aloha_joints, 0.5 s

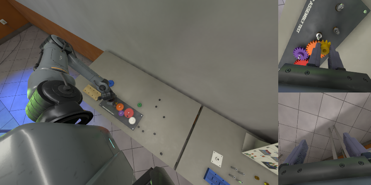R joints -37 91 -57 119 5 -28 88, 20 -440 95, 0 0 -100, 0 100 0, 94. L joints 30 80 -100 123 -27 -39 63, 141 357 98, 0 0 -100, 72 70 0, 23. Torso joints 621. Base. Head 54 69. Camera 193 45 929, 21 29 -93, 81 -59 0
[0.532, 1.393, -1.747, 2.145, -0.464, -0.679, 1.108, 0.24, -0.646, 1.580, -1.002, 2.076, 0.087, -0.497, 1.535, 1.00, 0.621, 0.000, 0.000, 0.000, 0.944, 1.201]

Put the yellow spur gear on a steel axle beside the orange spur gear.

[0.475, 1.379, -1.777, 2.141, -0.361, -0.709, 1.050, 0.00, -0.646, 1.580, -1.002, 2.076, 0.088, -0.497, 1.534, 1.00, 0.621, 0.000, 0.000, 0.000, 0.941, 1.201]
